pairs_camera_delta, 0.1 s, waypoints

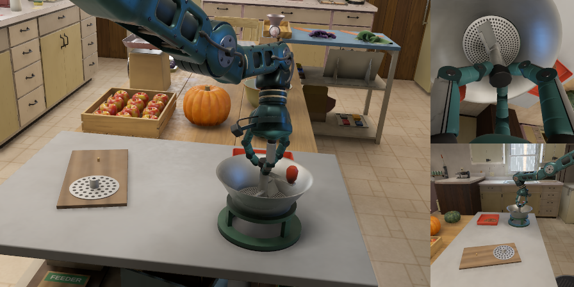R 114 45 1065, -6 81 58, -4 -58 81, 27, tips 0 -24 151, 16 9 151, -19 11 152. Base. Camera 1430, 5 -92 -40

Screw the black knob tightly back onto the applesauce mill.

position x=+1 y=+1 z=-4 rotation rx=-1.4 ry=+17.4 rz=+7.7 grip=-14 thumb thumb_x=+0 thumb_y=+25 thumb_z=-14 index index_x=-31 index_y=-18 index_z=-23 middle middle_x=+35 middle_y=-20 middle_z=-25 | base forward=+0 left=+0 turn_left=+0.0
